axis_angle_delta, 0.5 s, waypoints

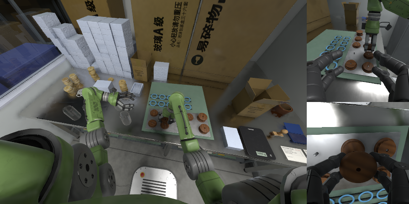R 473 -31 846, 0 16 -99, 0 99 16, 42, tips 19 -29 146, 18 29 146, -18 30 146, -18 -29 146. L 508 207 979, 13 -93 -34, -99 -14 0, 58, tips 18 37 146, 18 -37 146, -18 -37 146, -18 38 147. Base. Camera 107 12 1524, 61 8 -79, 13 -99 0

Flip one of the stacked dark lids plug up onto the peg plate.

right position: 3.0 0.8 6.5; rotation: 1.00 0.00 0.00 34.4; gripper: 2.8; thumb: 0.0 0.8 -0.1; index: 0.0 -1.1 -0.3; middle: 0.0 -1.3 -0.3; ring: 0.0 1.2 -0.3
left position: 1.5 -6.7 0.8; rotation: -0.94 -0.06 -0.34 9.4; gripper: 5.9; thumb: 0.0 0.0 0.0; index: 0.0 0.0 0.0; middle: 0.0 0.0 0.0; ring: 0.0 0.0 -0.1
base: 0.0 0.0 0.0
